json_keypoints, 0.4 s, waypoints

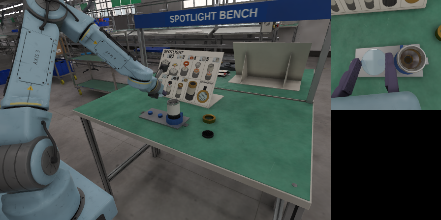R 613 13 145, 77 8 -64, 11 -99 0, 46. Base. Camera 1 -463 457, 70 54 -46, 58 -81 -8
{"arm": {"points": [521.3, 3.0, 221.1, 609.8, 45.8, 144.8, 616.9, -20.1, 144.8]}, "base": [0.0, 0.0, 0.000]}

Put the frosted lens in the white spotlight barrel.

{"arm": {"points": [521.6, -47.6, 217.0, 615.2, -22.5, 140.0, 612.4, -82.6, 140.6]}}
